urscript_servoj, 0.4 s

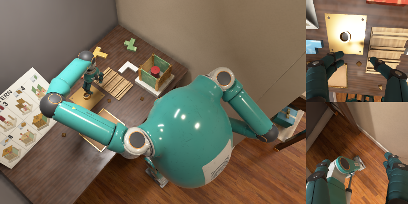R joints -52 12 -14 124 -4 -26 134, 36 -259 577, 40 -1 -91, -54 -81 -23, 126, tips 0 -75 146, 12 74 147, -12 74 147. L joints 125 58 -103 99 -73 73 -19, 506 146 903, -2 4 -100, 16 -99 -4, 63, tips 0 40 145, 12 -39 147, -12 -39 147. Torso joints 419. Base. Camera -144 363 2012, 30 -31 -90, -68 -74 3
servoj([-0.9138, 0.2074, -0.2417, 2.1638, -0.0679, -0.4573, 2.3471]) # right
rq_move(0) # right
set_thumb([0.000, -0.075, 0.146]) # right
set_index([0.012, 0.074, 0.147]) # right
set_middle([-0.012, 0.074, 0.147]) # right
servoj([2.1799, 1.0099, -1.8046, 1.7310, -1.2727, 1.2676, -0.3318]) # left
rq_move(128) # left
set_thumb([0.000, 0.040, 0.145]) # left
set_index([0.012, -0.039, 0.147]) # left
set_middle([-0.012, -0.039, 0.147]) # left
set_torso([0.419])
set_base([0.000, 0.000, 0.0000])

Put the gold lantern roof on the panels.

servoj([2.0835, 1.0661, -1.8163, 1.6178, -1.3086, 1.2353, -0.5041]) # left
set_index([0.012, -0.040, 0.147]) # left
set_middle([-0.012, -0.039, 0.146]) # left
